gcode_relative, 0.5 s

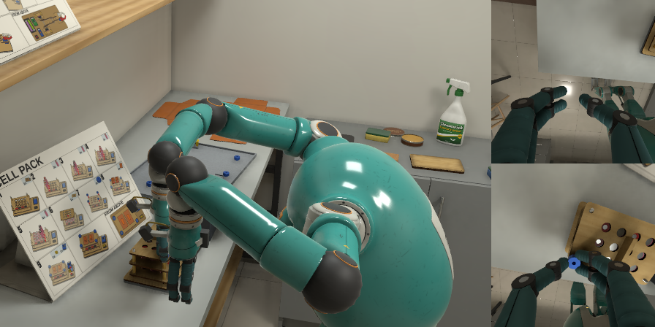R 440 162 98, 1 0 -100, 13 -99 0, 8, tips 0 -14 144, 12 11 146, -12 10 145. L 361 393 171, 0 0 -100, -8 -100 0, 17, tips 0 18 145, 12 -17 146, -12 -17 147. Base. Camera 229 1321 858, 3 -91 -41, -100 -6 6

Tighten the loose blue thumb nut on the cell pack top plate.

T1 G91 G1 X0.7 Y-1.8 Z2.3 A0.0 B0.0 C1.3 S2.2
T1 M100 (thumb) 0.0 -25.7 12.8
T1 M100 (index) 0.0 19.5 8.8
T1 M100 (middle) 0.0 15.8 6.9
T2 G91 G1 X0.0 Y0.0 Z0.0 A0.0 B0.0 C0.0 S17.6
